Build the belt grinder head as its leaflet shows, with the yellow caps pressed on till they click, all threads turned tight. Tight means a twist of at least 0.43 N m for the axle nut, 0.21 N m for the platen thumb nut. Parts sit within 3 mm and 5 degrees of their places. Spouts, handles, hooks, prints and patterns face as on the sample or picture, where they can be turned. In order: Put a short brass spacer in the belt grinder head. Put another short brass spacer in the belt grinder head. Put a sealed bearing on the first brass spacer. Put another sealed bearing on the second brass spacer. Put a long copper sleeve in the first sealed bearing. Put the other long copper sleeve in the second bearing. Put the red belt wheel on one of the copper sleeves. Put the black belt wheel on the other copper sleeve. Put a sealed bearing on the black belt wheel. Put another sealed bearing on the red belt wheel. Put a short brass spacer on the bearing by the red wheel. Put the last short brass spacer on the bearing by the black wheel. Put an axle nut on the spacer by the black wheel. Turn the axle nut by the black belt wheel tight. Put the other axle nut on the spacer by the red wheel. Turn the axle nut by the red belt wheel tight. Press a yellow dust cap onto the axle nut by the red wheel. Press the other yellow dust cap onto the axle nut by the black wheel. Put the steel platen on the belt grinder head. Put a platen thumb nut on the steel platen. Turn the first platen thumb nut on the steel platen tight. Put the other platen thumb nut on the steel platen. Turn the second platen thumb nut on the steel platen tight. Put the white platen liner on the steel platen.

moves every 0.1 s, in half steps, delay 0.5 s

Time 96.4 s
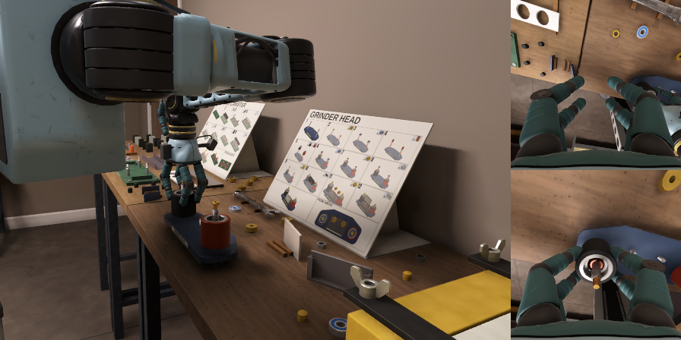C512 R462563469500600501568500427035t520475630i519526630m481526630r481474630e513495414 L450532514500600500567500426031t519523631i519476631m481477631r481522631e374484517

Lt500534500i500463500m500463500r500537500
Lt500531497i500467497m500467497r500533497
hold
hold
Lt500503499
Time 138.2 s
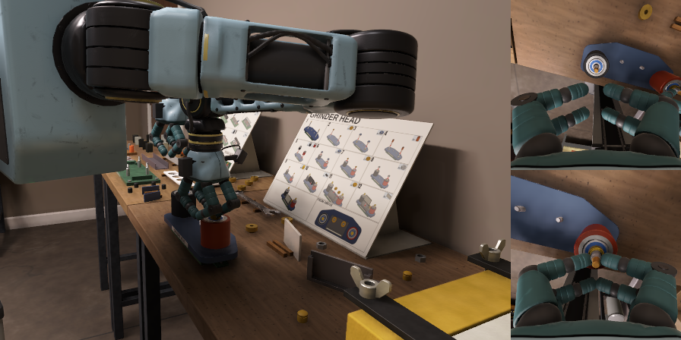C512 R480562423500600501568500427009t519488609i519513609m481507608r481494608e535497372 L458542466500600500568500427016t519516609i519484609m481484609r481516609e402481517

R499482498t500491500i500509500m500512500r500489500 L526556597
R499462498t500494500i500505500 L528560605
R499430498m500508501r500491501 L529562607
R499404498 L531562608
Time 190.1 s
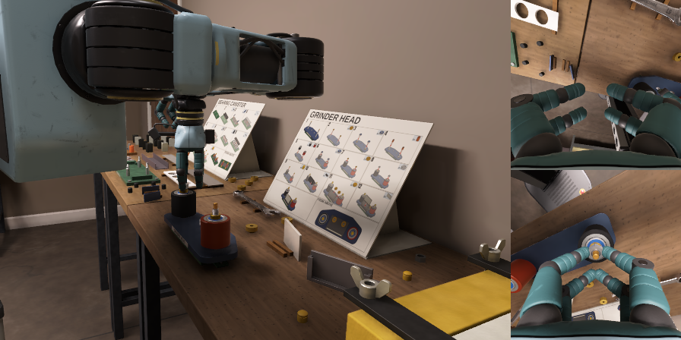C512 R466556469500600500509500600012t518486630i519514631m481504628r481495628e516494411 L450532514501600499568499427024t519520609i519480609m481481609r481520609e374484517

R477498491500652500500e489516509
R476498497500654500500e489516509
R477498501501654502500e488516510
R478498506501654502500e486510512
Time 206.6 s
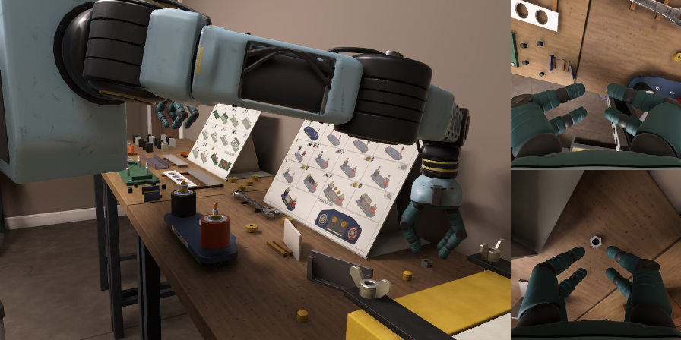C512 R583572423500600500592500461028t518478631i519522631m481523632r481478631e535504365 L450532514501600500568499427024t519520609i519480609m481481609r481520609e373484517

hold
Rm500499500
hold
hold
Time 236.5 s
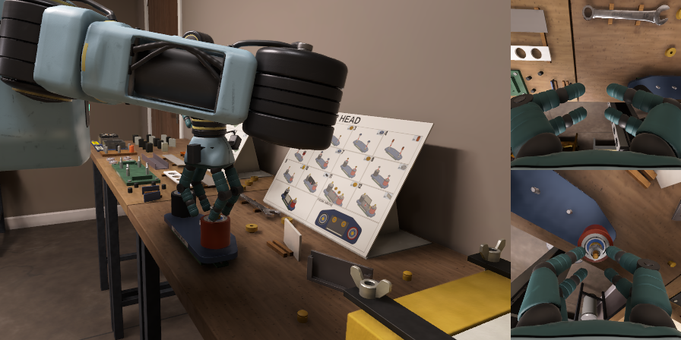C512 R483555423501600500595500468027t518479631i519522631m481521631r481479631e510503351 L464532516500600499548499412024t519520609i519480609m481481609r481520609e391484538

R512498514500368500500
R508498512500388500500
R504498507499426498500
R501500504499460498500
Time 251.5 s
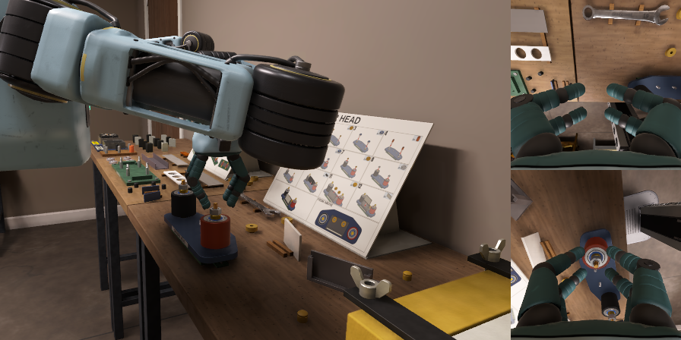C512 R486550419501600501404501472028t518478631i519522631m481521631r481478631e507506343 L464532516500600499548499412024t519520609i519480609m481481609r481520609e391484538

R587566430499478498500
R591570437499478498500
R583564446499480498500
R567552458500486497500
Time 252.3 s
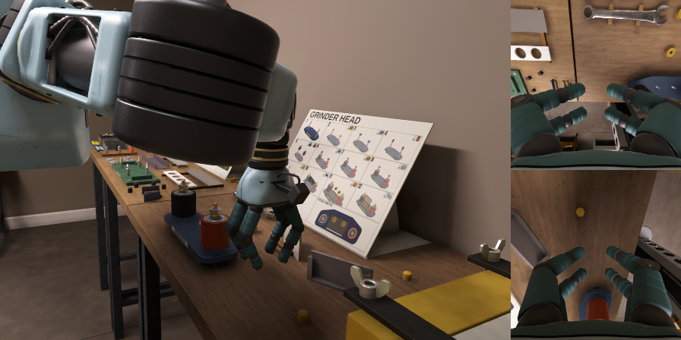C512 R509565389499600500415500447028t518478631i519522631m481521631r481478631e489500315 L464532516500600499548499412024t519520609i519480609m481481609r481520609e391484538

hold
hold
hold
hold
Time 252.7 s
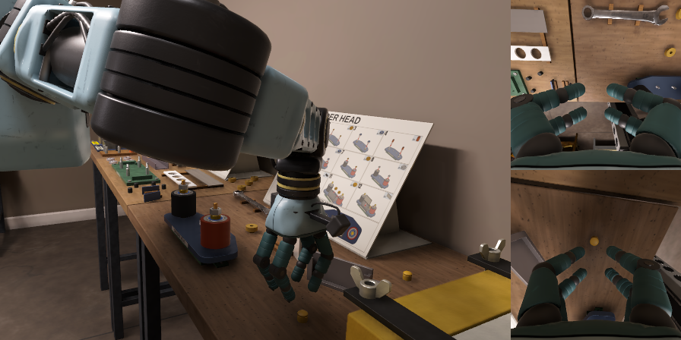C512 R517571384500600500418500442028t518478631i519522631m481521631r481478631e488500314 L464532516500600499548499412024t519520609i519480609m481481609r481520609e391484538

R498514501t500502500i500495499m500496499r500504499
R497530503t500509498i500485495m500485495r500514496
R497540503t500503499i500493498m500494498r500506498
R498542501t500499501i500503501m500503501r500498501
R497536500
R497526500500500500500
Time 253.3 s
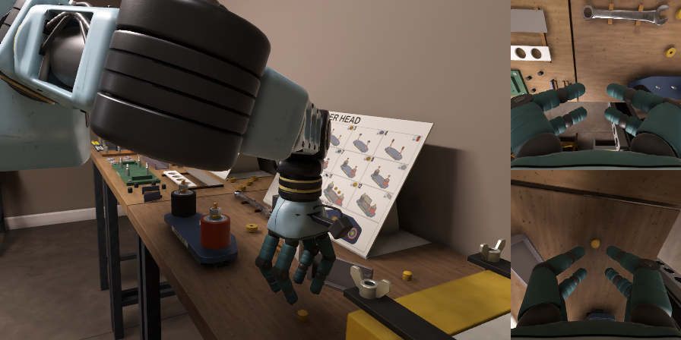C512 R517571384501600500418501442028t518478631i519522631m481521631r481478631e489500314 L464532516500600499548499412024t519520609i519480609m481481609r481520609e391484538

R497516500
Ri500501500
hold
hold
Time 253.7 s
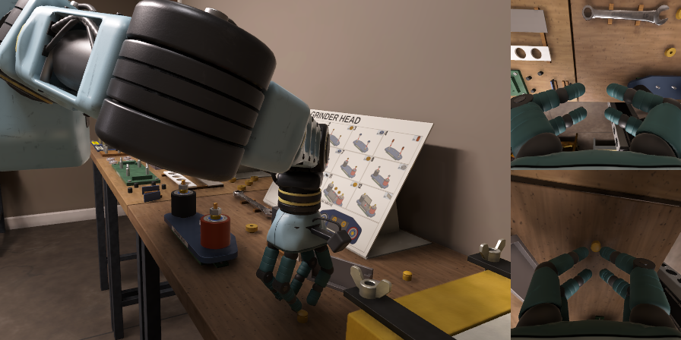C512 R517577384500600500418500442019t518481630i519516630m481516630r481484630e490503315 L464532516500600499548499412024t519520609i519480609m481481609r481520609e391484538

Rt500505500i500495500m500496500r500505500
hold
Rt500506500
Rt500506500i500495500m500495500r500505500
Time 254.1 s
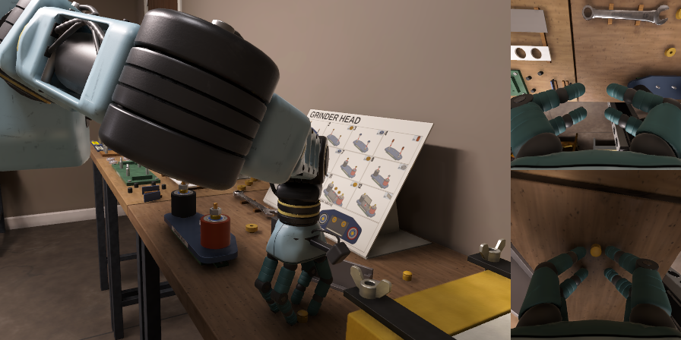C512 R517580384501600500418500442025t518479631i519520631m481520631r481480631e490503316 L464532516500600499548499412024t519520609i519480609m481481609r481520609e391484538

Rt500506500i500495500r500505500
Rt500506500i500495500m500496500
Rt500501499i500499500m500495500r500503500
Rt500503498i500496498m500498499r500502499
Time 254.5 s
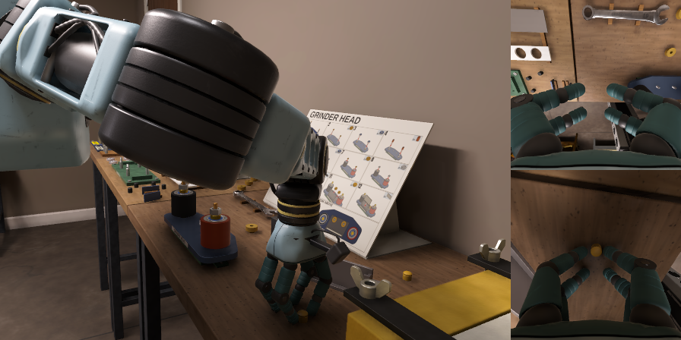C512 R517580384501600500418501442017t518483631i519516631m481517631r481484631e490503316 L464532516500600499548499412024t519520609i519480609m481481609r481520609e391484538

Rt500506497i500491496m500494497r500506497
Rt500510496i500488495m500491495r500511495
R499500498t500510497i500487495m500490496
R499496498m500493497
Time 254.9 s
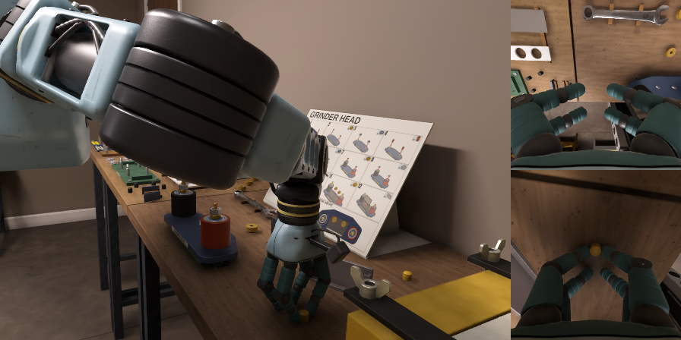C512 R517579385501600500418501442012t518486632i519514632m481513631r481489631e490503316 L464532516500600499548499412024t519520609i519480609m481481609r481520609e391484538

R499492498
R499482498
R497472500
R491450508500498500500t500506498i500488496m500497499r500503499
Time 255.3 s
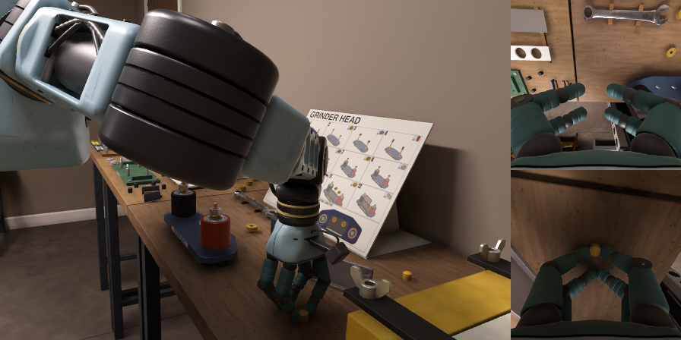C512 R517580384501600500418500442009t518487630i519512630m481507628r481495628e490503316 L464532516500600499548499412024t519520609i519480609m481481609r481520609e391484538

R482428519500494500500t500504499i500492497m500501500r500499500
R466408540500490500500t500503499i500493498m500502501r500498501e515486511
R449400557500486500500t500504498i500492497m500500501r500501500e528486526
R438398572500482500500t500505498i500491496m500498499r500502499e540494540
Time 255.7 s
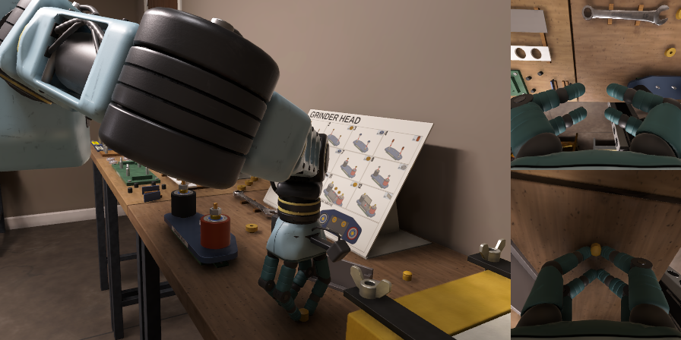C512 R517578384500600500418500442009t518488631i519513631m481507628r481495628e489503315 L464532516500600499548499412024t519520609i519480609m481481609r481520609e391484538

R432400577498480501500t500506498i500489496m500496499r500504499
R427408584498478501500t500507498i500488495m500495498r500505498
R423418591500476503500t500508497i500487494m500494497r500506497
R418432598501474502500
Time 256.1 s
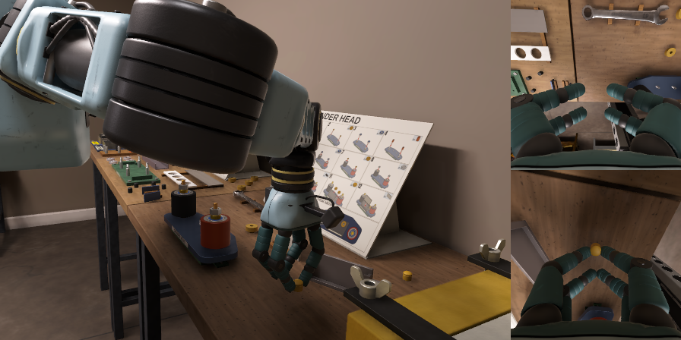C512 R513564390501600500421501439010t518487631i519513631m481509629r481493629e491500316 L464532516500600499548499412024t519520609i519480609m481481609r481520609e391484538

R412448603501474502500
R409464606500472500500e557504639
R409478606500474500500e545502646
R421490589500478500500e531490624
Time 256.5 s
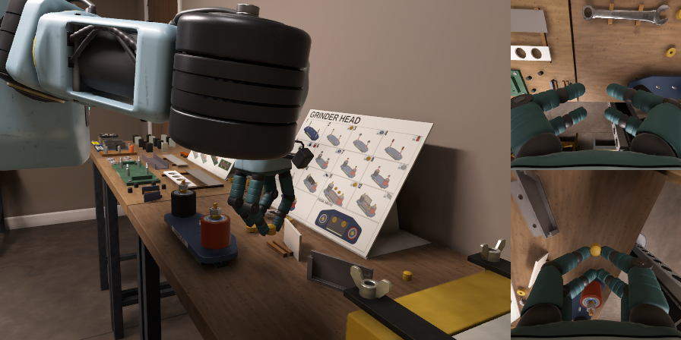C512 R502549403501600500429500430010t518487631i519513631m481507629r481495629e500501327 L464532516500600499548499412024t519520609i519480609m481481609r481520609e391484538

R438496569501482502500e517480596
R462500541
hold
Rt500507498i500489496m500496499r500503499
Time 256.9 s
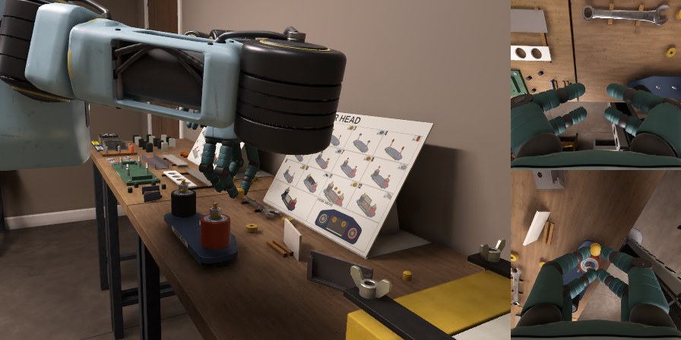C512 R488542420501600500440500420009t518487631i519513631m481507628r481495628e509502349 L464532516500600500548499412024t519520609i519480609m481481609r481520609e391484538

Rt500504498i500493497m500501500r500499500
Rt500503499i500494498m500502501r500498501
hold
hold
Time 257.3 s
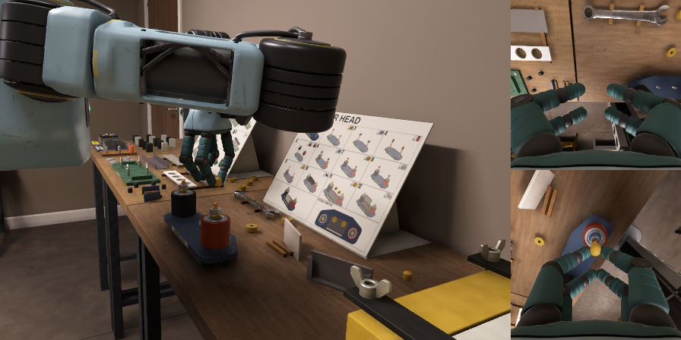C512 R480542429500600500446500416009t518487631i519513631m481507628r481495628e511499361 L464532517500600499548499412024t519520609i519480609m481481609r481520609e391484538

hold
R500500497
hold
hold
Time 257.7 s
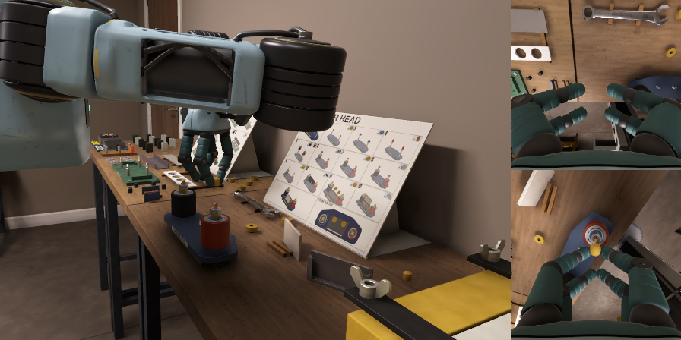C512 R480542429500600500446500416010t518486631i519513631m481509629r481493629e511499361 L464532516500600499548499412024t519520609i519480609m481481609r481520609e391484538

hold
R497516497
R497532497
R497544497
R497546497
R499542496
R499534498
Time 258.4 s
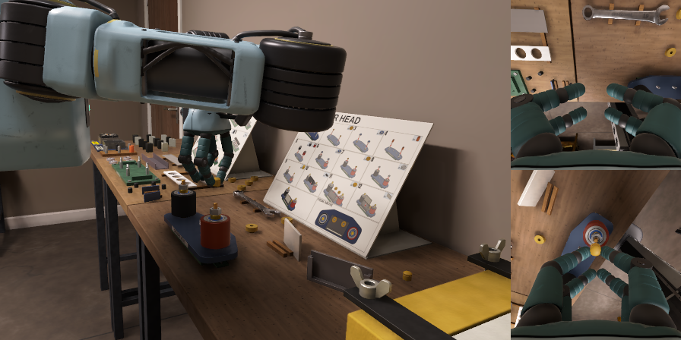C512 R480542429500600500446500416011t518486631i519513631m481509629r481493629e511500361 L464532516500600499548499412024t519520609i519480609m481481609r481520609e391484538

hold
R499510498
hold
hold
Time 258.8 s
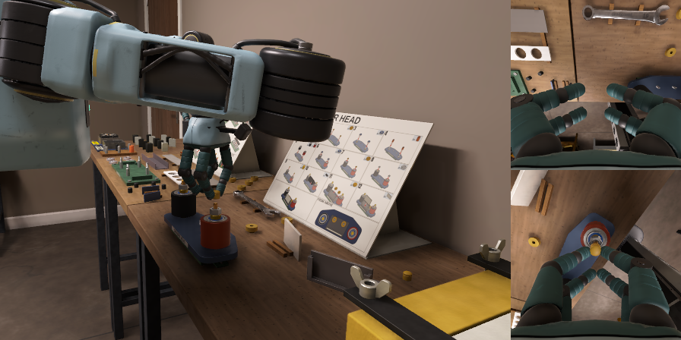C512 R480550429500600500446500416011t518486631i519513631m481509629r481493629e511503360 L464532516500600499548499412024t519520609i519480609m481481609r481520609e391484538

hold
Rt500502499i500497499
Rt500501500i500499500
Rt500498500i500502500m500502500r500498500
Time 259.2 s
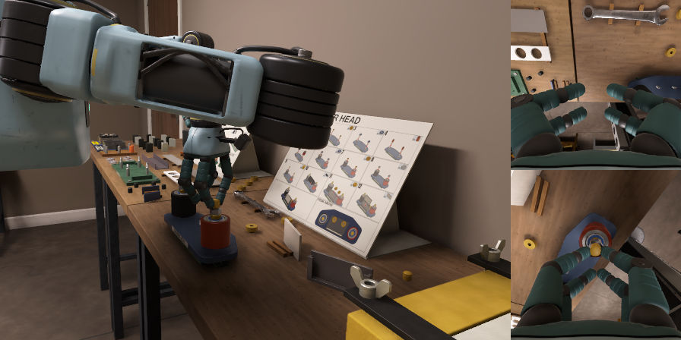C512 R480552429500600500446500416011t518486631i519513631m481509629r481493629e511504360 L464532516500600499548499412024t519520609i519480609m481481609r481520609e391484538

Rt500496500i500504500m500504500r500496500
hold
Rm500503500r500496500
R499498498m500504501r500494501
Rm500504501
Rr500495501
Rm500503501r500497501
R500494497
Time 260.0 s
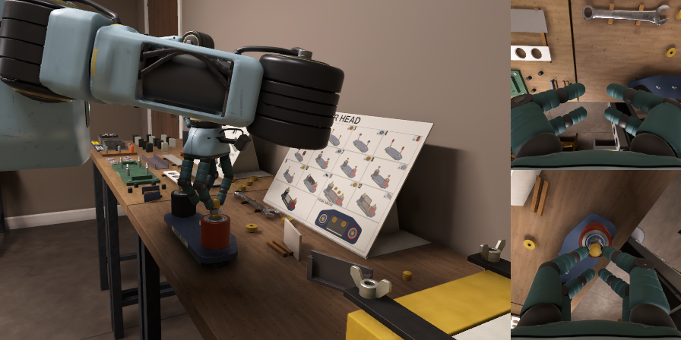C512 R480553429500600500446500416018t518483631i519517631m481512629r481490629e511504360 L464532516500600499548499412024t519520609i519480609m481481609r481520609e391484538

R500486497
R500478497r500499501
R500472497
R500476497
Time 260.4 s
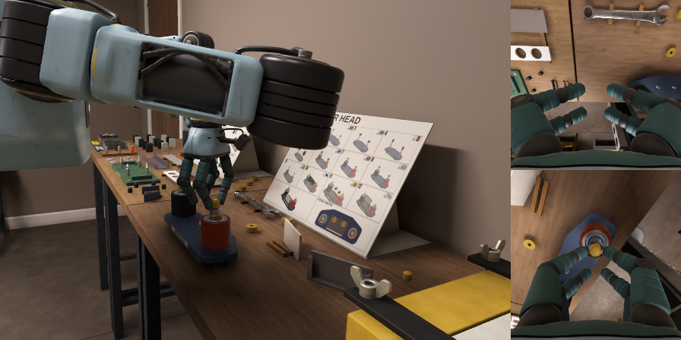C512 R480552429500600500446500416019t518482631i519517631m481516630r481484630e511504360 L464532516500600499548499412024t519520609i519480609m481481609r481520609e391484538

R500484497
hold
hold
hold
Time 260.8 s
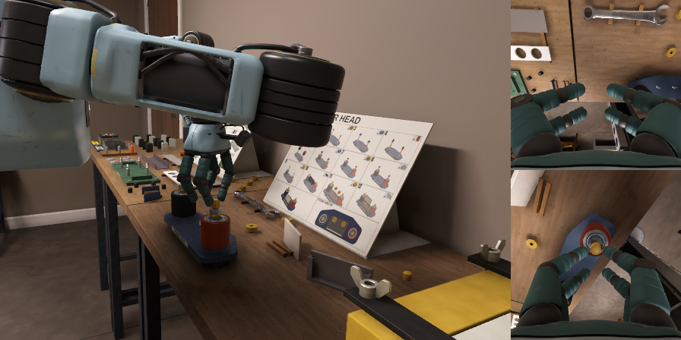C512 R480550429500600500446500416019t518482631i519517631m481517631r481483631e511503360 L464532516500600499548499412024t519520609i519480609m481481609r481520609e391484538

Rt500505500i500495500m500496500r500506500
hold
Rt500505500m500496500
Rt500505500i500495500m500496500r500506499
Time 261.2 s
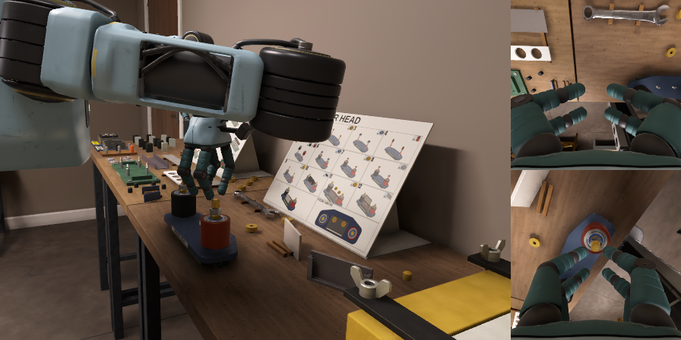C512 R480548429500600500446500416019t518482631i519517631m481517631r481483631e511502360 L464532516500600499548499412024t519520609i519480609m481481609r481520609e391484538

Rt500505500i500495500m500496500r500506499
Rt500505500i500495500m500496500r500506500
Rt500505500i500495500m500496500r500505500
Rt500505500i500495500m500496500r500504500
R499500498m500496500
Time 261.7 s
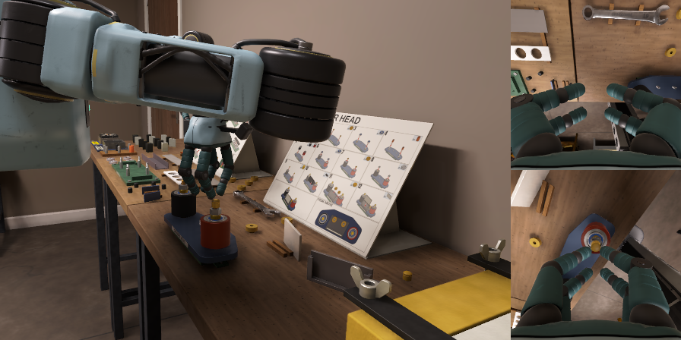C512 R480548429500600500446500416008t518488631i519512631m481513631r481488631e511502360 L464532516500600499548499412024t519520609i519480609m481481609r481520609e391484538

R499502498m500495500
Rt500504499i500495498m500496499r500504499
R497502497t500505498i500493497m500495498r500507498
R497502497r500506498
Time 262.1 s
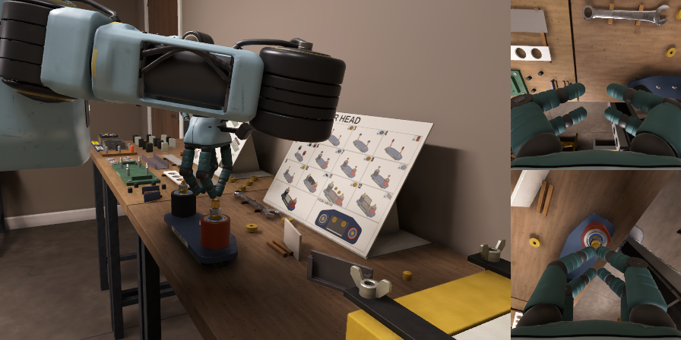C512 R480548429500600500446500416000t518494632i519507632m481509631r481494631e511502360 L464532516500600499548499412024t519520609i519480609m481481609r481520609e391484538

R497504497m500496498
R499506498
R499508498
R499512498t500503498i500494497
R497516497t500506497i500490495m500491496r500510495
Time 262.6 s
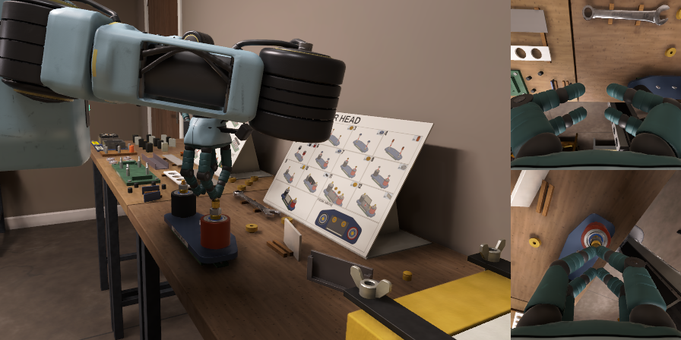C512 R480548429500600500446500416000t518495632i519507632m481508631r481495632e511502360 L464532516500600499548499412024t519520609i519480609m481481609r481520609e391484538

R497522497t500507497i500489495
R500526497i500489496
R500530497
hold
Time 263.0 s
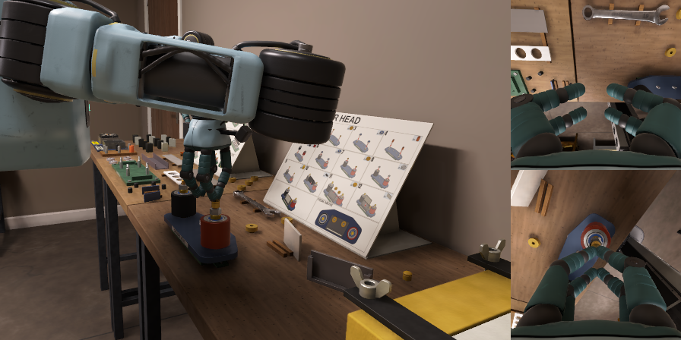C512 R480549429500600500446500416000t518495631i519507632m481508631r481495632e511503360 L464532516500600499548499412024t519520609i519480609m481481609r481520609e391484538

R499530496500500503500
hold
hold
hold
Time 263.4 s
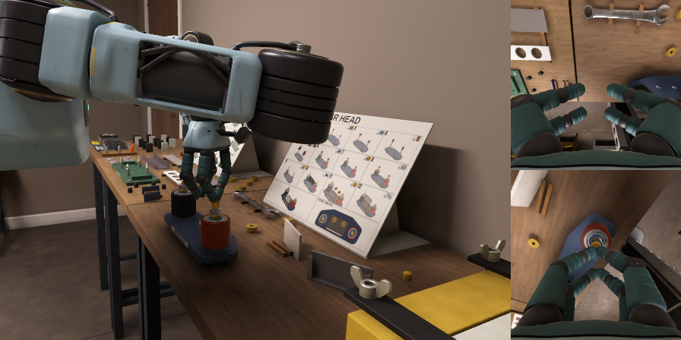C512 R480549429502600500446501416000t518495631i519507631m481508631r481496631e511503360 L464532516501600499548499412024t519520609i519480609m481481609r481520609e391484538

R499512496t500505499i500491497m500493497r500507497
R503494495t500497500i500500499m500501499r500498499
R522476492502498506500t500488501i500510500m500510500r500487500
R546462489t500485500i500513500m500513500r500484500
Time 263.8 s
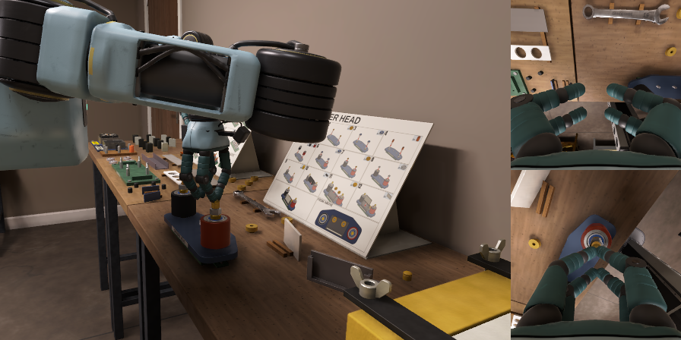C512 R480550429503600499447501415000t518495631i519507631m481508631r481496631e511503361 L464532516501600499548499412024t519520609i519480609m481481609r481520609e391484538

R576474484501496502500m500511500
R602502480501496502500
R621526477500494500500
R631538477500494500500i500502500
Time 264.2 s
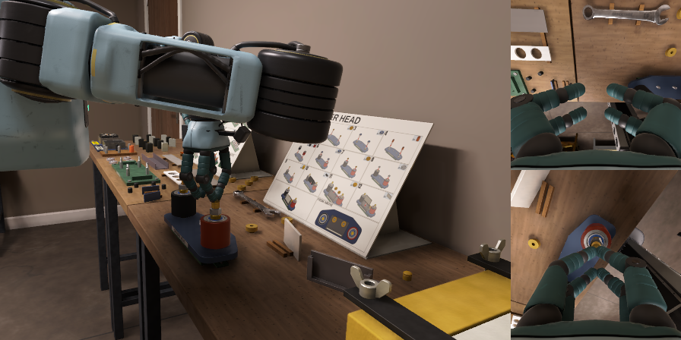C512 R481549429501600499447500415001t518491631i519508631m481509631r481493631e511503360 L464532517500600499548499412024t519520609i519480609m481481609r481520609e391484538

R632544475i500501500
R632544475500494497500
R632544475500494497500
R632544475500494497500
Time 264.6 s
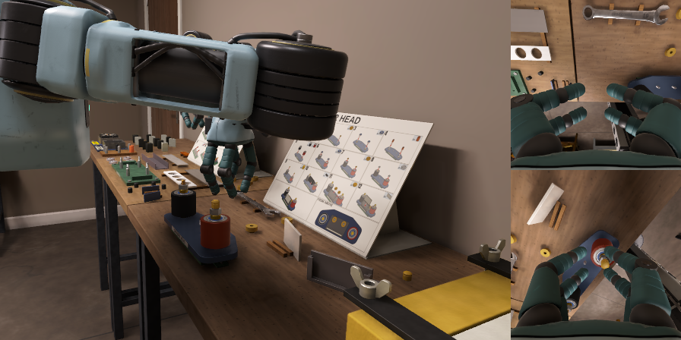C512 R496547427500600500449500414024t518480631i519520631m481520631r481480631e510501352 L464532516501600499548499412024t519520609i519480609m481481609r481520609e391484538

R632544475500494497500
R632544478500494497500
R631544477500494497500
R631544477500494497500
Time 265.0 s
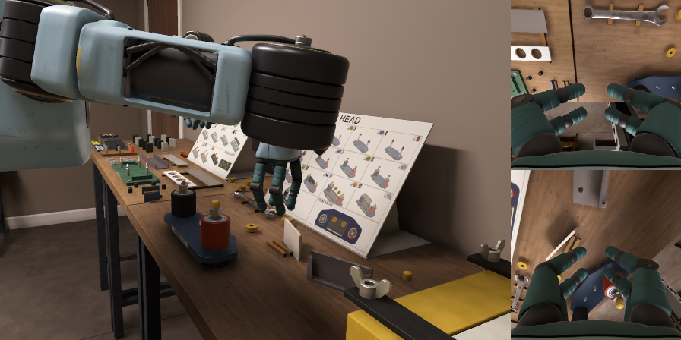C512 R517554423500600500452500412025t518480631i519520631m481520631r481479631e509503347 L464532516500600499548499412024t519520609i519480609m481481609r481520609e391484538

R631542477500494497500
R625540479500494497500
R606534482
R580526486502496496500
